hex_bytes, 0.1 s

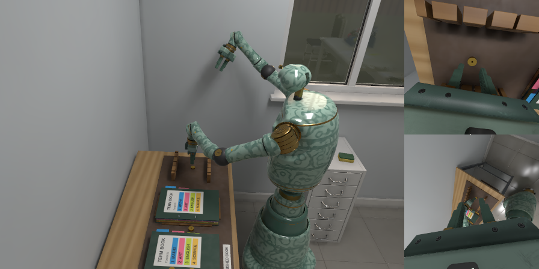R 129 692 1925, -47 82 -32, 69 57 45, 34. L -17 1117 1532, 0 100 0, -14 0 -99, 36. Base. Camera 1193, 2 52 85, 100 -3 0

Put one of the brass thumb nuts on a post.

800800800800800800B138078078608087FD801ABB800800800
